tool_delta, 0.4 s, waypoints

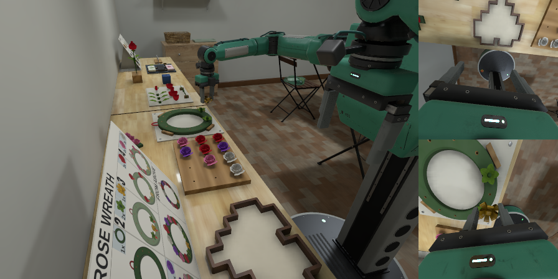R -8 400 1065, 0 100 0, 78 0 63, 45. L 237 194 340, 0 100 0, -22 0 98, 110. Camera 520, 0 51 86, 100 -1 0

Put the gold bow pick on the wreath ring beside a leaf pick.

R509507500500500500495 L500500500500500500500
